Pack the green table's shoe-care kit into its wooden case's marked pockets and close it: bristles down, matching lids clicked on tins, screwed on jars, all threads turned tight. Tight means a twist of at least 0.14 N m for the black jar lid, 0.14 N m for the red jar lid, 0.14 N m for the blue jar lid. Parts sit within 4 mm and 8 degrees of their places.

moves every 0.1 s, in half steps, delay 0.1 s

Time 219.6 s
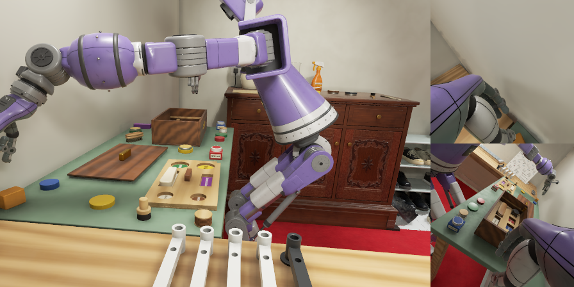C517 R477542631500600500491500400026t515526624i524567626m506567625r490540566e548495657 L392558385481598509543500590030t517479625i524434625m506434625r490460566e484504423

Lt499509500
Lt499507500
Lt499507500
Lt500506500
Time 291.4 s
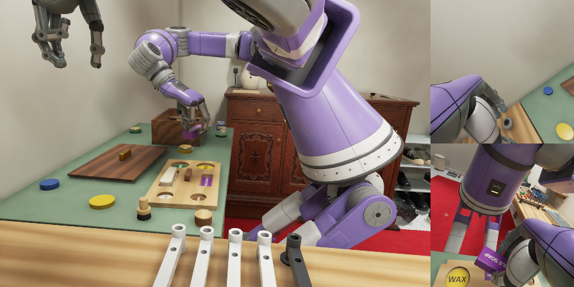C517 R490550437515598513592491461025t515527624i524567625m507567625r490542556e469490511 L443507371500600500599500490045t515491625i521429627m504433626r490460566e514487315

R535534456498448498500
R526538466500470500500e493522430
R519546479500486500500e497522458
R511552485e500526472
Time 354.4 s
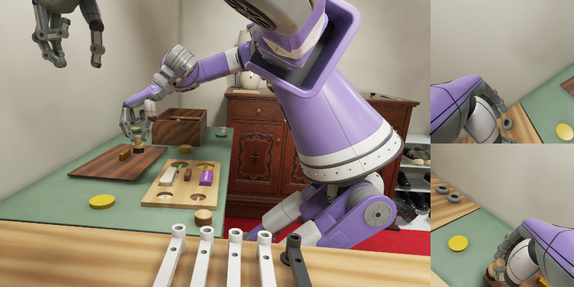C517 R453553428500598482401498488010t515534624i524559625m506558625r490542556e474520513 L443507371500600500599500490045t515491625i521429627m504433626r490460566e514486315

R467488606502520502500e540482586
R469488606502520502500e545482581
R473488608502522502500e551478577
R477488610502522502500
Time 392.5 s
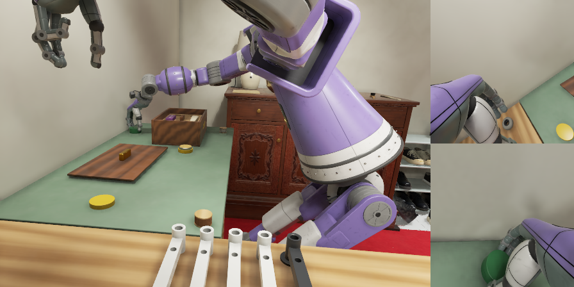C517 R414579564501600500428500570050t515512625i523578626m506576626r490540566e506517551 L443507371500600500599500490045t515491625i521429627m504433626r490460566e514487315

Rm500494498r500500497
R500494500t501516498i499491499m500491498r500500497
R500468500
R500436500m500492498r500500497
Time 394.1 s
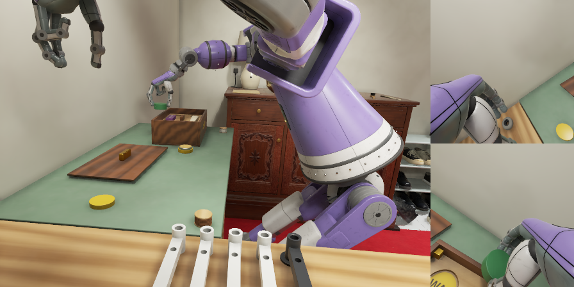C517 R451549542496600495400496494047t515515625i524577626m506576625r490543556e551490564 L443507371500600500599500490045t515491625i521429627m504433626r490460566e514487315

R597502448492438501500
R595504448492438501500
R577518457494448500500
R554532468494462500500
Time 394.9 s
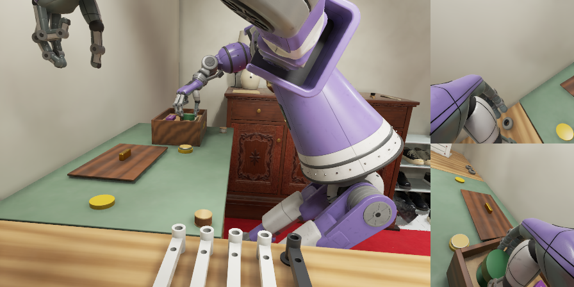C517 R476558528499599488419493442047t515515625i524577626m506576625r490543556e563486561 L443507371500600500599500490045t515491625i521429627m504433626r490460566e514487315

hold
hold
R500506502498500498500
R498510502496500496500t502516498r500501500
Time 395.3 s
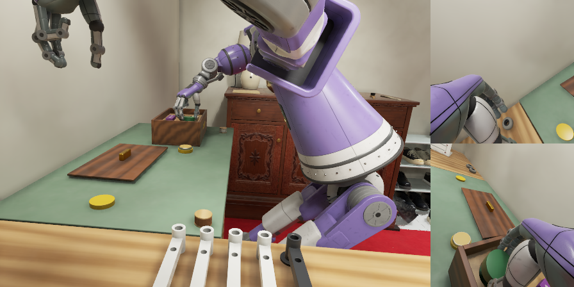C517 R476558528499599488419493442047t515515625i524577626m506576625r490543556e563486561 L443507371500600500599500490045t515491625i521429627m504433626r490460566e514487315

R498512502
R500510500
R500508502
hold
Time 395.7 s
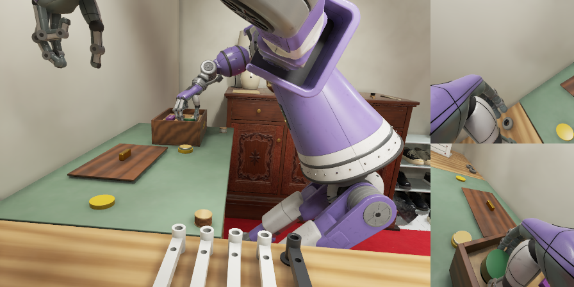C517 R476561528501599486418493443047t516514625i524577626m506576625r490543556e561487562 L443507371500600500599500490045t515491625i521429627m504433626r490460566e514487315

R500500504
R500500506
R500502504
R500504502
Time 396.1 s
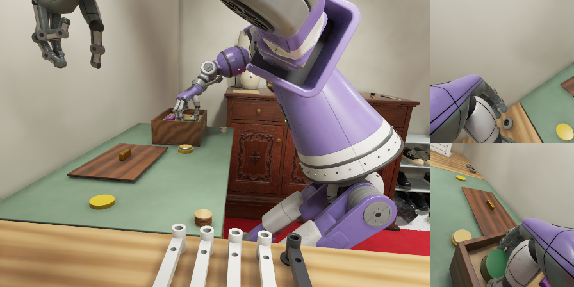C517 R476561529501599486419493442047t516515625i524577626m506576625r490544556e561487562 L443507371500600500599500490045t515491625i521429627m504433626r490460566e514487315

R500506500502500500500
R500506498506500500500
R500506496510500499500
R500506496512500499500
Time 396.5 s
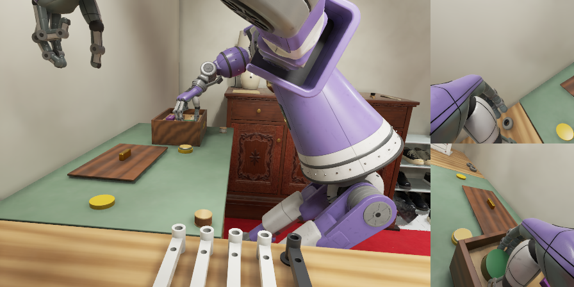C517 R476562529501599488419494442047t517515625i524577626m506576625r490544556e561487562 L443507371500600500599500490045t515491625i521429627m504433626r490460566e514487315

R500504494514500499500
R500502494512500499500
R500502496508500499500
Rt499516498m500494499
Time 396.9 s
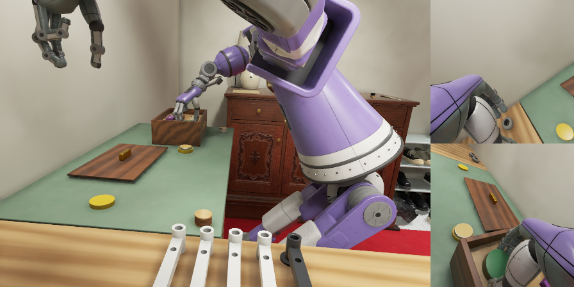C517 R476563528502600497418500442047t517515625i524577626m506576625r490544556e559486562 L443507371500600500599500490045t515491625i521429627m504433626r490460566e514487315

hold
hold
R500500498500498500500t501508499i499496499m500496499
Rt501500500i500499500m500499500
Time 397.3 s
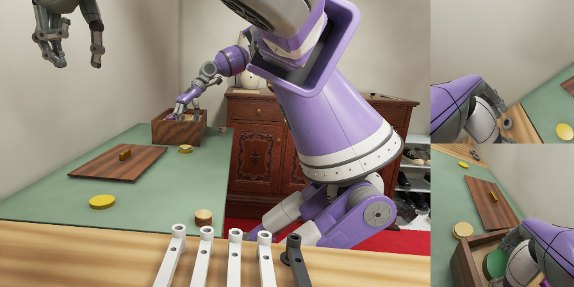C517 R476563528502600498418501442047t515515625i524577626m506577626r490544556e559486562 L443507371500600500599500490045t515491625i521429627m504433626r490460566e514487315

R500500500t501499500i500501500m500501500
R500500500500502500500t501499500i500502500m500502500
R500498500t501499500i500503500m500502500
R502492500t500498500i500503500m500503500
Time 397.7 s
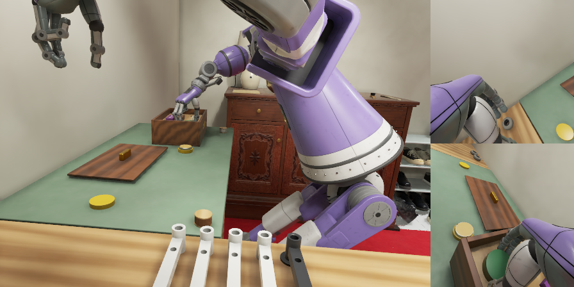C517 R476563528502600498419501442051t516513625i524579626m506578626r490544556e559486562 L443507371500600500599500490045t515491625i521429627m504433626r490460566e514487315

R502472504t500494500i500506500m500507500r500498504
R507450512t499496500r500497506
R524448534r500497507e549484487
R544456561r500499505
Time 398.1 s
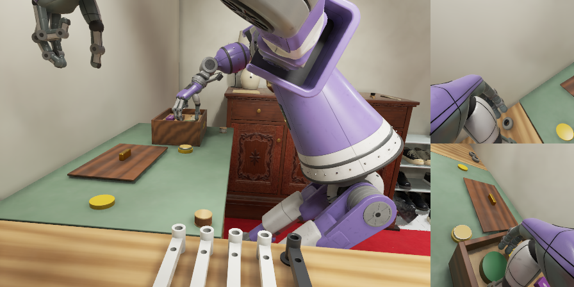C517 R477556530502600499418501442062t516508625i524585626m506585626r490541560e565484560 L443507371500600500599500490045t515491625i521429627m504433626r490460566e514487315

R555476579500500502500r500500504
R562492586
R562500586
R560500586r500500501
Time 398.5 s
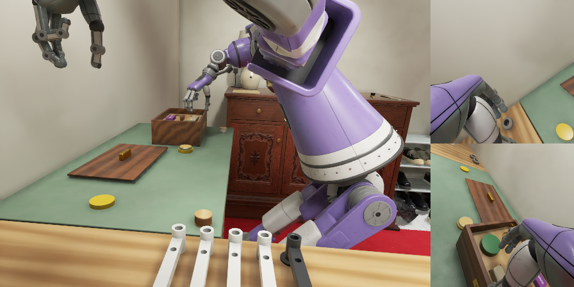C517 R488552544501600499418500442063t515508625i524585626m506586626r490540565e575481556 L443507371500600500599500490045t515491625i521429627m504433626r490460566e514487315

R562500588
R562500586502500500500
R562500586
R560504584
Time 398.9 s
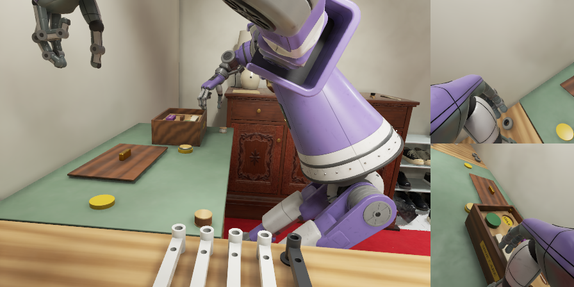C517 R502552564500600499418499442063t515508625i524585626m506586626r490540566e584483552 L443507371500600500599500490045t515491625i521429627m504433626r490460566e514487315

R551516575
R540530559502498500500
R526544536
R511546515
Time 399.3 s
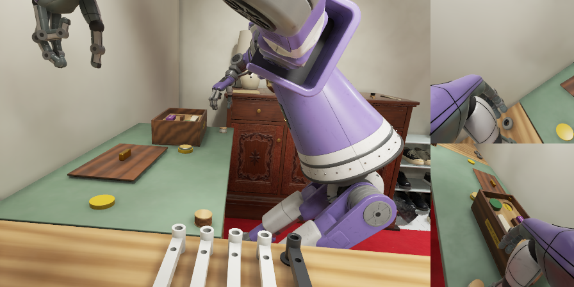C517 R512555577500600499419499442063t515508625i524585626m506586626r490540566e584485552 L443507371500600500599500490045t515491625i521429627m504433626r490460566e514487315

R502530504
hold
R500502500
hold
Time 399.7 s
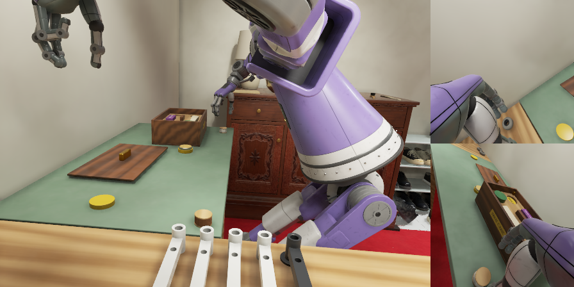C517 R513561579500600500419500441063t515508625i524585626m506586626r490540566e583487553 L443507371500600500599500490045t515491625i521429627m504433626r490460566e514487315

R500504500t500502500i500498500m500497500
R500526500500502500500t500504500i500496500m500495500
R500552500i500496500m500495500
R500566500t500504500i500495500m500495500
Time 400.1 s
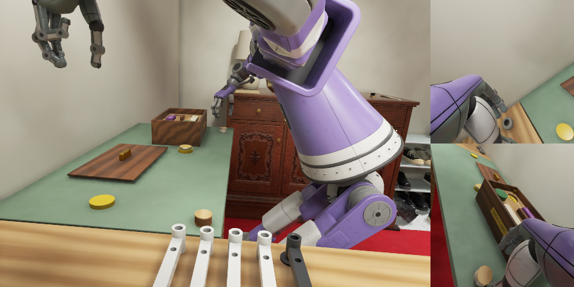C517 R513567579500600500418500442056t516511625i524582626m506581626r490540566e582489554 L443507371500600500599500490045t515491625i521429627m504433626r490460566e514486315

R500566500t499504500i500495500
R500560500502500500500
R500548500t500501500i500499500m500498500
R502528500t500505499i500497499m500496499r500500499
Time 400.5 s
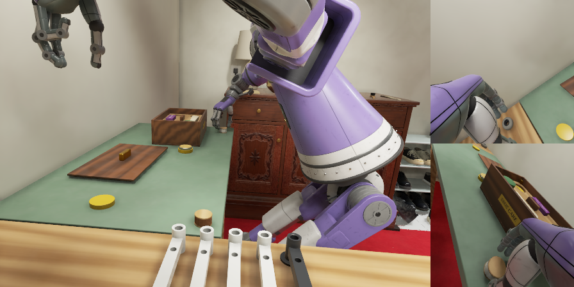C517 R513578579500600500418500442049t515514625i524578626m506578626r490540566e579492555 L443507371500600500599500490045t515491625i521429627m504433626r490460566e514487315

Rt500500499i500499500m500499500r500499500
Rt500501500i500501500m500501500r500500501
Rr500500501
Rt500502501i500497500m500497500
Rt500508500i500494500m500495500
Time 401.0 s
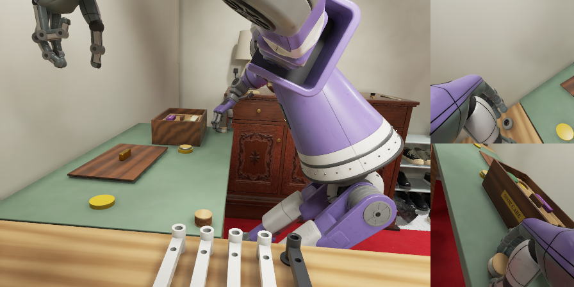C517 R513580579500600500418500442046t515516624i524578625m506577626r490540567e578493556 L443507371500600500599500490045t515491625i521429627m504433626r490460566e514487315

R500500500500498500500t500505500m500495500
R500500500500500500500t500505500i500495500m500495500
Rt500504500i500495500m500495500
Rt500504500
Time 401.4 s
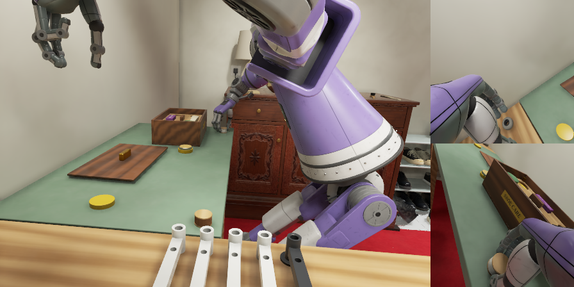C517 R513580579500600500418500442033t515522625i524570625m506571626r490540567e578493556 L443507371500600500599500490045t515491625i521429627m504433626r490460566e514487315

Rt500504499m500498499r500500499
Rt501508498i499497499m500497498r500500497
Rt501512497i499495498m500495498
Rr500500497
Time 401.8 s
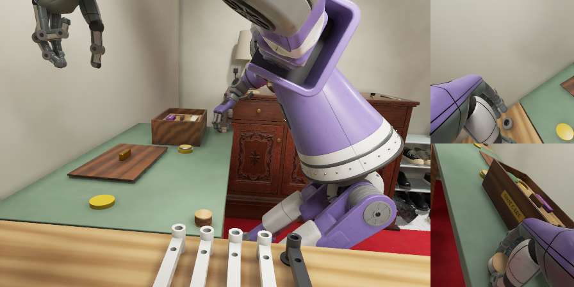C517 R513580579500600500418500442028t515525624i524568625m506568625r490540564e578493556 L443507371500600500599500490045t515491625i521429627m504433626r490460566e514487315

Ri499494499m500494499r500500497
Rr500500497
R498496500r500500497
R498470500
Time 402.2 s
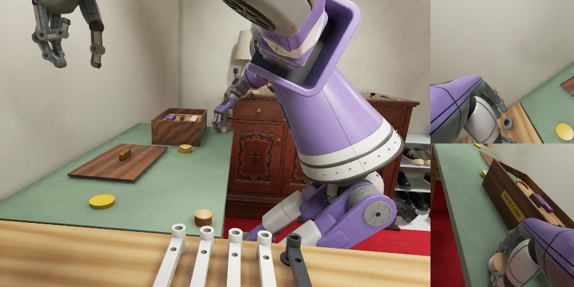C517 R513580579500600500418500442027t515526624i523568625m506568625r490540561e578493556 L443507371500600500599500490045t515491625i521429627m504433626r490460566e514487315

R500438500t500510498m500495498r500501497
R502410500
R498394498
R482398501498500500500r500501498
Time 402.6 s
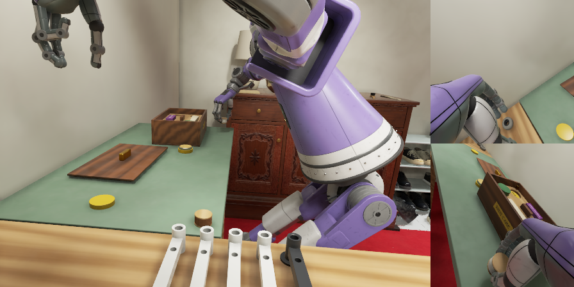C517 R513566579500600501418501442027t515525624i523568625m506567625r490541558e582489554 L443507371500600500599500490045t515491625i521429627m504433626r490460566e514486315

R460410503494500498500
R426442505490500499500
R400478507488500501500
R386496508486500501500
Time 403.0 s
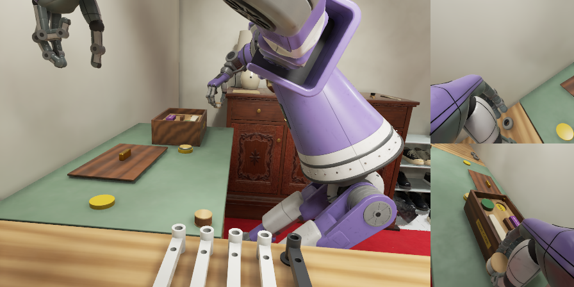C517 R503550580500600496418498442024t514527624i523568625m506565624r490542556e579485555 L443507370500600500599500490045t515491625i521429627m504433626r490460566e514486315

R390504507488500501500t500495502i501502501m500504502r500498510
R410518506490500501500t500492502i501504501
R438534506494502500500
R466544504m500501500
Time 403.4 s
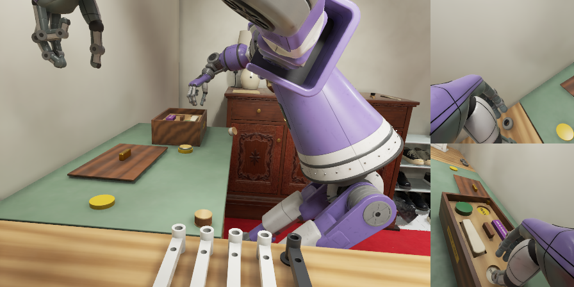C517 R481554581500599487418493443025t515527624i524567625m506567626r490540565e556492563 L443507371500600500599500490045t515491625i521429627m504433626r490460566e514486315

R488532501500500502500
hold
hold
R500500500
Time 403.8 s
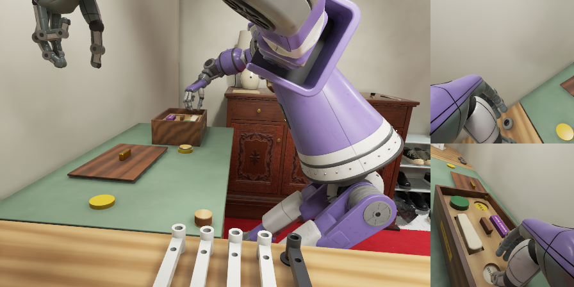C517 R479558581500599487418492443026t515526624i524567625m506567625r490540566e554493563 L443507371500600500599500490045t515491625i521429627m504433626r490460566e514487315

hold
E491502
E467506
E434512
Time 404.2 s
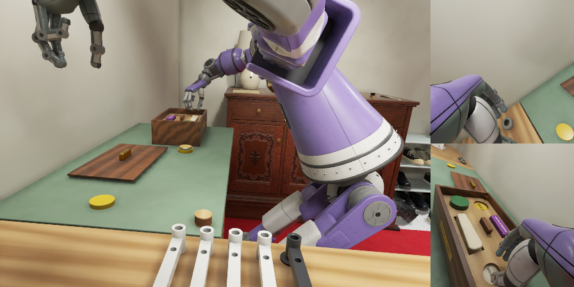C517 R479558581500599487418492443026t515526624i524567625m506567625r490540566e554493563 L443507371500600500599500490045t515491625i521429627m504433626r490460566e514487315

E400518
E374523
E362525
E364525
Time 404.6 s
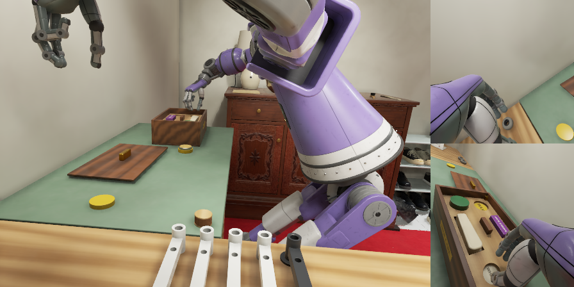C517 R479558581500599487418492443026t515526624i524567625m506567625r490540566e554493563 L443507371500600500599500490045t515491625i521429627m504433626r490460566e514487315

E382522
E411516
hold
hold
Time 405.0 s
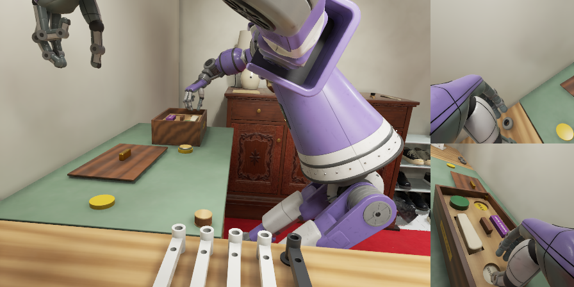C517 R479558581500599487418492443026t515526624i524567625m506567625r490540566e554493563 L443507371500600500599500490045t515491625i521429627m504433626r490460566e514487315

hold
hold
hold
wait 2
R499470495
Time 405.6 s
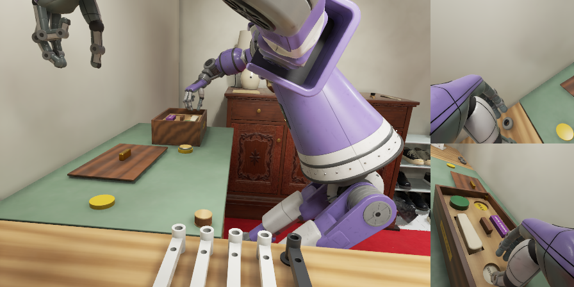C517 R479558581500599487418492443026t515526624i524567625m506567625r490540566e554493563 L443507371500600500599500490045t515491625i521429627m504433626r490460566e514487315

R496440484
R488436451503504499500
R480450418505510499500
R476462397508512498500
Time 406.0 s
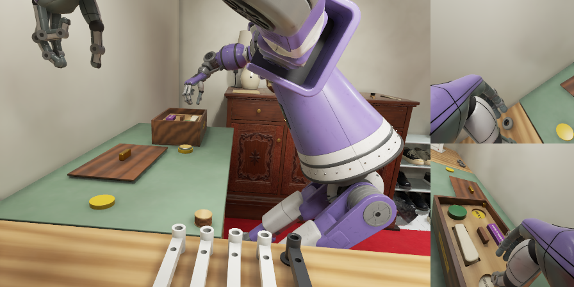C517 R478549577500599488418493444026t515526624i524567625m506567625r490540566e558491563 L443507371500600500599500490045t515491625i521429627m504433626r490460566e514486315

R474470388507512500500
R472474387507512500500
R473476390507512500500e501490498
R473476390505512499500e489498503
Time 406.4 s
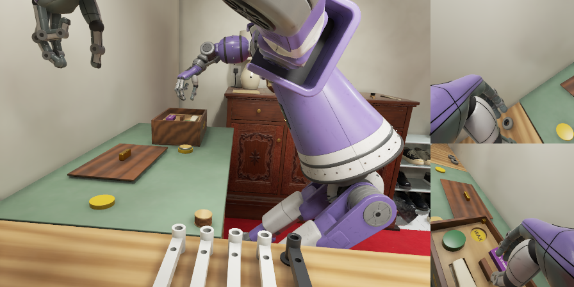C517 R472542555500600494413497451026t515526624i524567625m506567625r490540566e564486561 L443507371500600500599500490045t515491625i521429627m504433626r490460566e514486315

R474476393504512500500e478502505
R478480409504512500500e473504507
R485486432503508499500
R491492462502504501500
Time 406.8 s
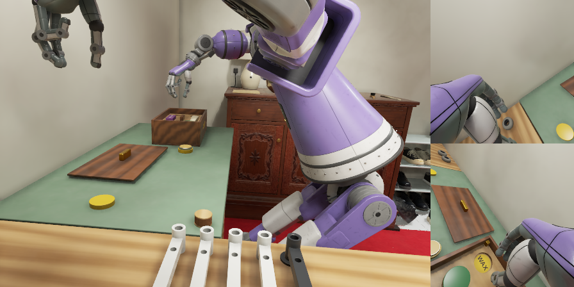C517 R467537534500600499409500458026t515526624i524567625m506568625r490540566e560486562 L443507371500600500599500490045t515491625i521429627m504433626r490460566e514487315

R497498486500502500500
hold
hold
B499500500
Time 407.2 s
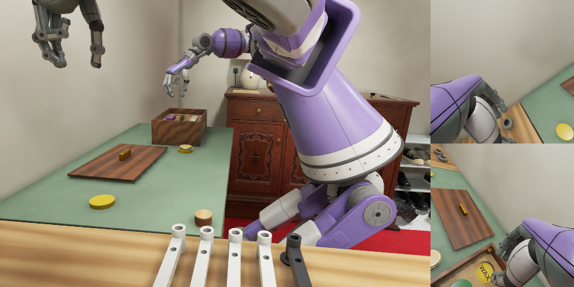C517 R466536529500600500408500460026t515526624i524567625m506568625r490540566e558487563 L443507371500600500599500490045t515491625i521429627m504433626r490460566e514487315

B491500500
B478499499
B462499499
B450498498
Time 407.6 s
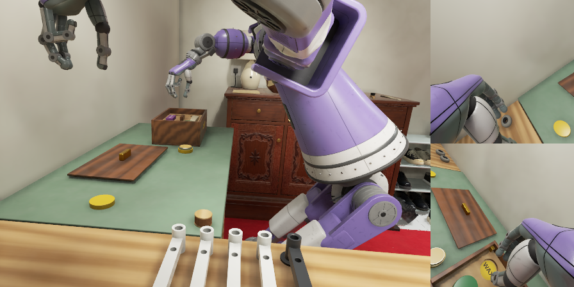C517 R471537529501600500408501460026t515526624i524567625m506568625r490540566e561487562 L448508371501600500599499490045t515491625i521429627m504433626r490460566e517487315

B443498498
B443498498
B450499499
B460499499
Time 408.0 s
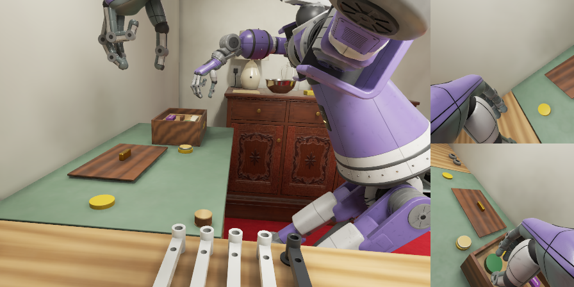C517 R495536528500600500408500461026t515526624i524567625m506568625r490540566e584487561 L472507370500600500599500489045t515491625i521429627m504433626r490460566e539487314

B475499499
hold
B500498499
B502495498
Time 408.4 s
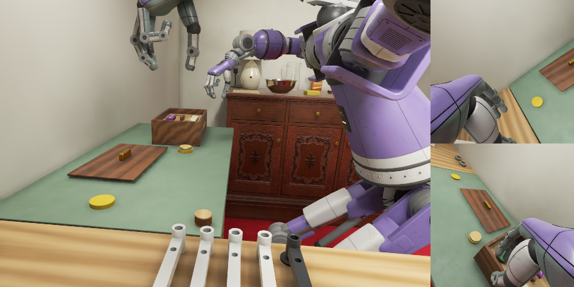C517 R505536528500600500408500461026t515526624i524567625m506568625r490540566e597487561 L481507370500600500599500489045t515491625i521429627m504433626r490460566e551487314

B499492496
B497489494
B496485493
B495482492
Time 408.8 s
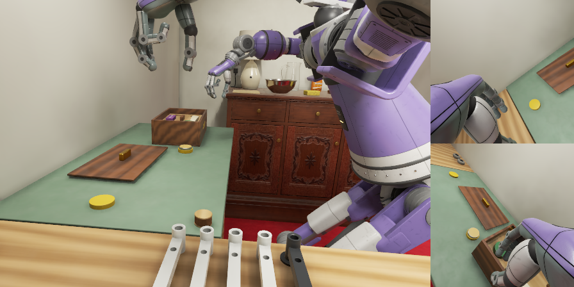C517 R507536534500600500407500462026t515526624i524567625m506568625r490540566e600487565 L481507376500600500599500487045t515491625i521429627m504433626r490460566e550487319

B495479490
B494476489
B494474488
B494472487
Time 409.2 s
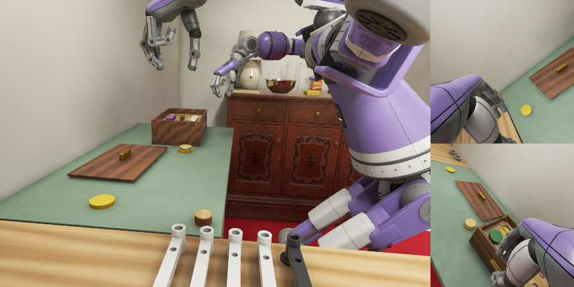C517 R513536546500600500406500465026t515526624i524567625m506568625r490540566e607487575 L482507389500600500599500484045t515491625i521429627m504433626r490460566e549487330

B493470485
B492467484
B492466484
B492464483
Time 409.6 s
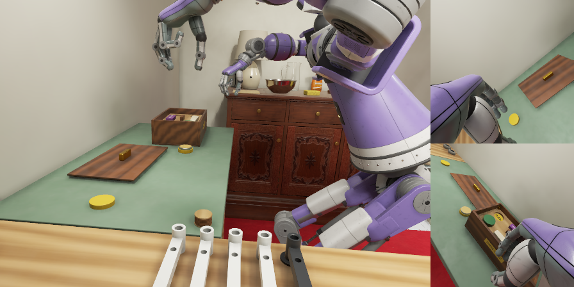C517 R521536560500600500405500469026t515526624i524567625m506568625r490540566e615487584 L484507405500600500598500481045t515491625i521429627m504433626r490460566e549487341

B492462482
B491461481
B491460481
B491460481
